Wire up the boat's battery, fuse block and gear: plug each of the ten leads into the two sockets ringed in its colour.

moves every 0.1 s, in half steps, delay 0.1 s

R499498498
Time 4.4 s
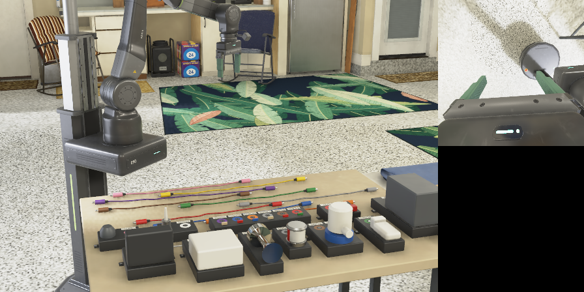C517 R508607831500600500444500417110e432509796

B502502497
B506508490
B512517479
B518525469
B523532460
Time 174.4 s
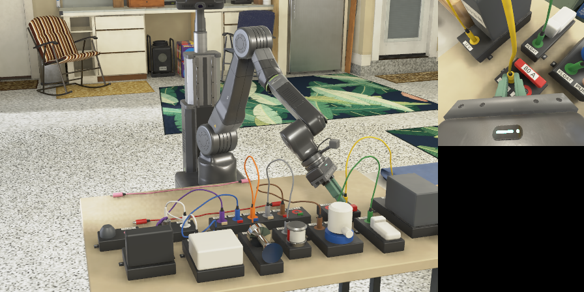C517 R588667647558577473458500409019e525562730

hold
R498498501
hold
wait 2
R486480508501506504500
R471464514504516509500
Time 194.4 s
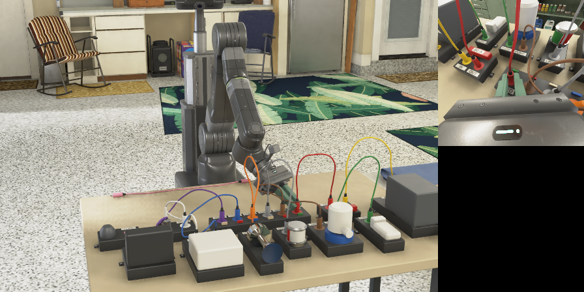C517 R553667637558557442429500429013e507559728

hold
hold
hold
hold
R483484517
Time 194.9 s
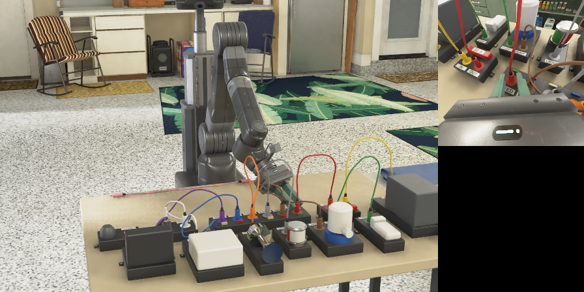C517 R553666637558557442429500429024e507559729

R468468534501502502500
R465458546507510506500
R469456547513518510500
R474460543516520513500
R482468531516520513500
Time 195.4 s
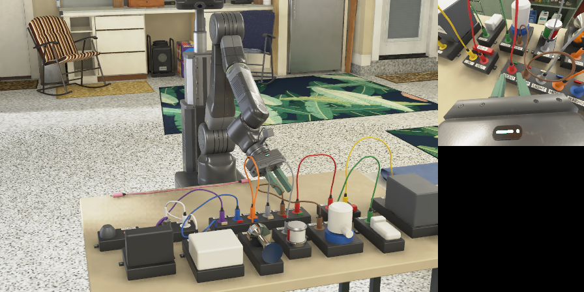C517 R545657647549564441423501436024e505553744

R488474524515522511500
R492474523515524511500
R490470528520526512500
R484462536527532513500
R480454542532540515500
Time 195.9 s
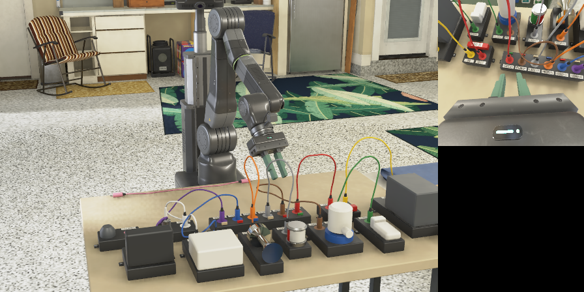C517 R542650655529579446411501454024e505549758

R479450549538546515500
R478450554541548512500
R480452558543548506500
R479458562544548502500
R479468566544546498500
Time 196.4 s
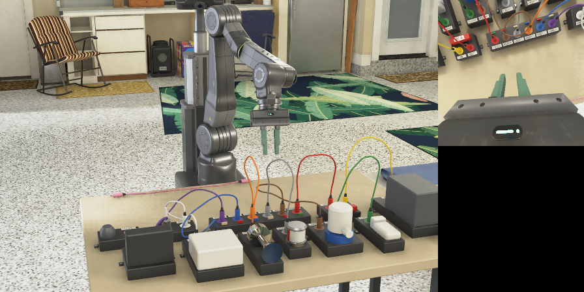C517 R536636669501596473400500496024e502548765

R477480572545546495500
R477496572546546490500
R477512572544548487500
R480526568542548481500
R481538566541546477500
